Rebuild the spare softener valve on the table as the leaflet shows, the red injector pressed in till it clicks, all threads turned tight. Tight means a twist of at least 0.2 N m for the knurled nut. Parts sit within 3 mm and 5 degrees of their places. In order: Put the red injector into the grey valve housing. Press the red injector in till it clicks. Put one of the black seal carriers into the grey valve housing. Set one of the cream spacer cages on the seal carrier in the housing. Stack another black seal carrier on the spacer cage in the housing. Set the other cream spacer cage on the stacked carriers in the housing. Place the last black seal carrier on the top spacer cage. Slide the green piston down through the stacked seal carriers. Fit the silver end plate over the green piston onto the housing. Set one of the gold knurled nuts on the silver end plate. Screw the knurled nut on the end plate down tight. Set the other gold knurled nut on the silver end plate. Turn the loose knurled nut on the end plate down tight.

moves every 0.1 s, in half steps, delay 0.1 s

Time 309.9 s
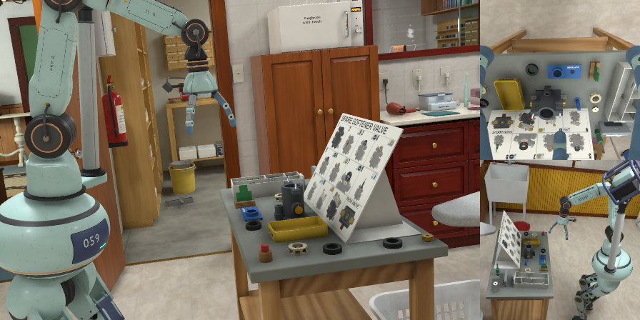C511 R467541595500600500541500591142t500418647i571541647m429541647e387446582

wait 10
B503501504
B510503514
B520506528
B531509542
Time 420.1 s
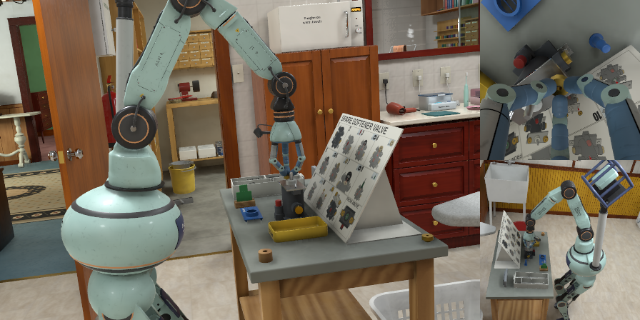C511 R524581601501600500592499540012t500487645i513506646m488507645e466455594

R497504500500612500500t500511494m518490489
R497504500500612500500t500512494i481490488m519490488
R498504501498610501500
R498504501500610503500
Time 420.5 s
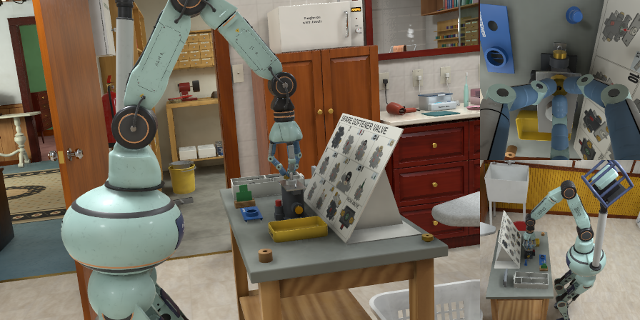C511 R524581601500600501591500458011t500487645i513506645m488507645e466455593

R498504501500614500500
R498504501500614500500
R500504503500612500500
R500504503501610502500
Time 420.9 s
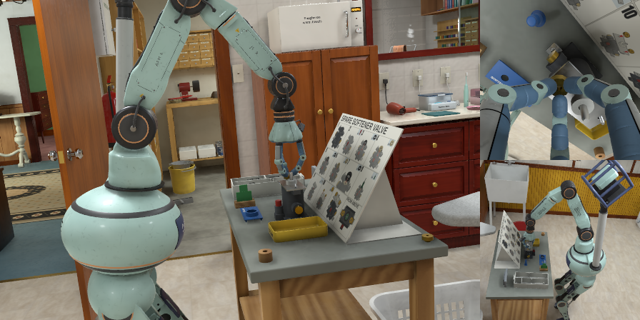C511 R524581601500600500530500405011t500487645i512506646m488507645e466455594

R500502503501610502500
R500502503498612501500
R500502503498614501500
R500502503500612500500
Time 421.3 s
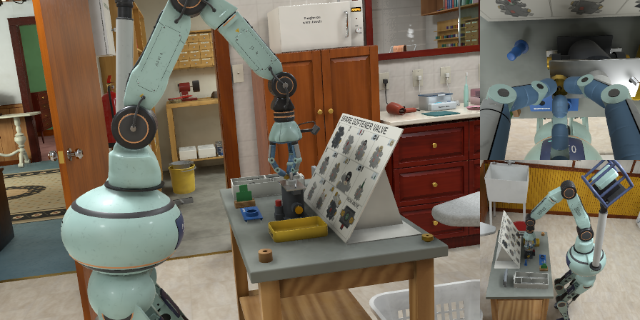C511 R524581601500600500449500414011t500487645i512506646m488507646e466455594

R501502502500604500500
R502502503500566500500
hold
hold
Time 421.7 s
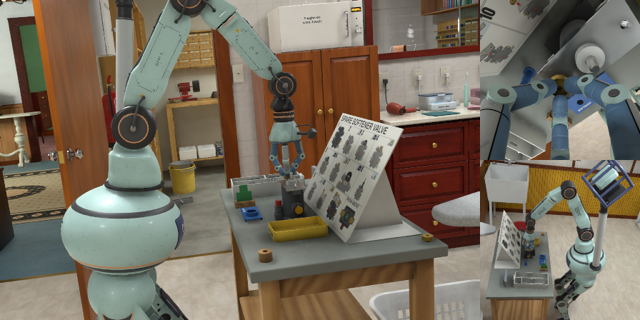C511 R524581601500600500406500466011t500487645i513506646m488507646e466455594

hold
R501496502t500510494i482491489m517490489
R501490502502494499500t500503498i491496495m508495495
R501490502502454499500t500495501i501502500m498501500
R501490502502412499500t500492502i505504501m494503501
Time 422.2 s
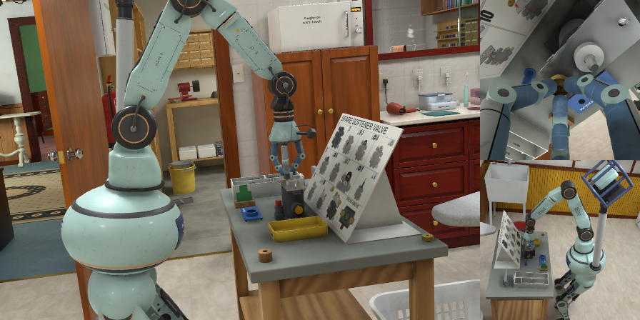C511 R524580601500600500406500465011t500488645i513507646m488507646e465455594

R501498502500392500500
R500500500500390500500
R500500500500392500500
R500500500500392500500
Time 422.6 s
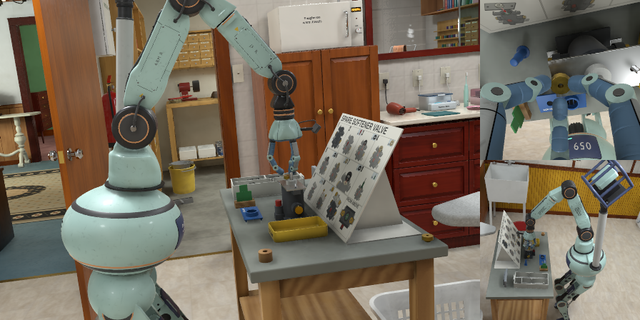C511 R524579601500600500455500411023t500480646i517510647m483510646e465454594

R500500500502390499500
R500500500503390500500
R500500500500388500500
R500500500500390500500
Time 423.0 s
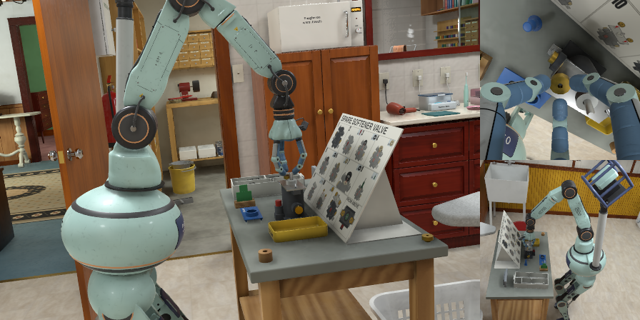C511 R524579601500600501535501406025t500480647i517510647m482510646e465454593

R500500500500390500500
R500502500500390500500
R500502500500390500500
R500500500502388499500
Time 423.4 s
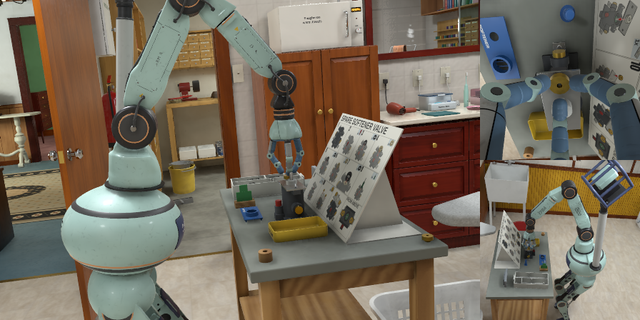C511 R524579601500600500593500463025t500480647i517510647m482510646e465454594

R500500500502390499500
R500500500500390500500
R500500500500390500500
R500500500500390500500
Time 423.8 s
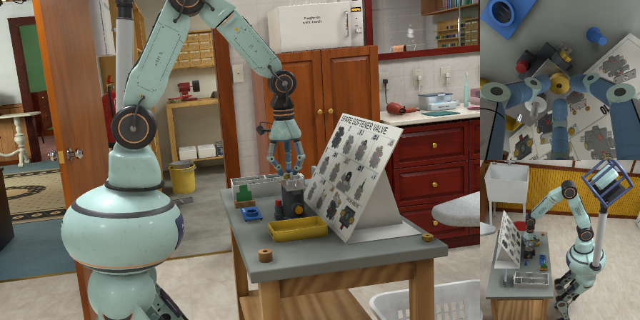C511 R524579601500600501590500544025t500480647i517510647m482510646e465454593

R500500500500388500500
R500500500500390500500
R500500500500390500500
R500500500502390499500
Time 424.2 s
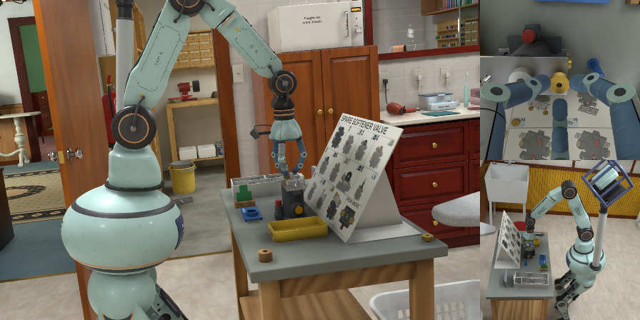C511 R524579601500600500527500596025t500480647i517510647m482510646e465454594

R500500500502390499500
R500500500500390500500
R500502500500388500500
R500506500500392500500
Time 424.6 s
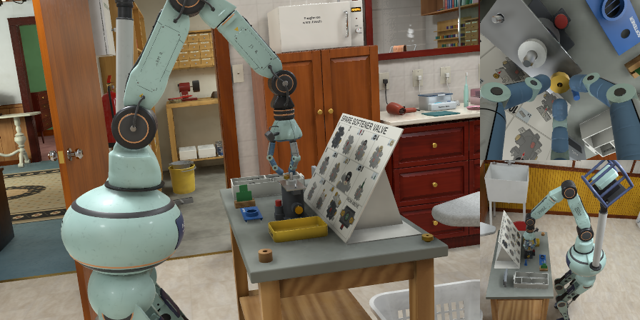C511 R524579601500600501446499584025t500480647i517510647m482510646e465454593

R500510500502392499500
R500510500502396499500
R499506498499436498500
R500502500499478498500
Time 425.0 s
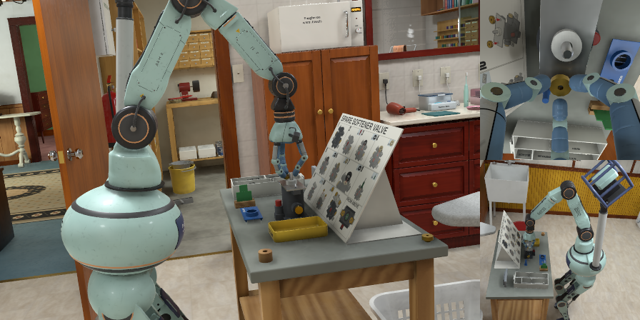C511 R524581601499600501402499519025t500480647i517510647m482510647e466455594

hold
hold
Rt500505500i496497500m504498500
hold
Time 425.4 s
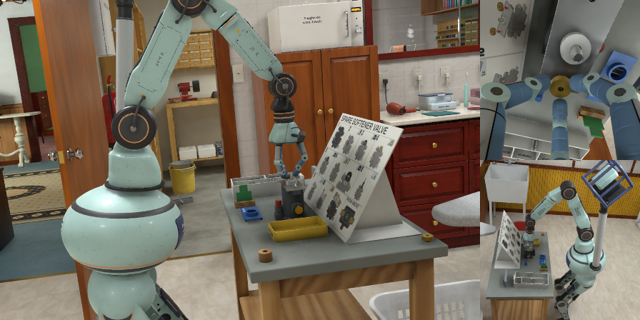C511 R524581601500600500400500509025t500480647i517510647m482510647e466455594

Rt500505500i495497500m504498500
Rt500503498i495497497m504498498
R500500500500508500500t500506497i491495495m507496496
R500500500500546500500i492495495
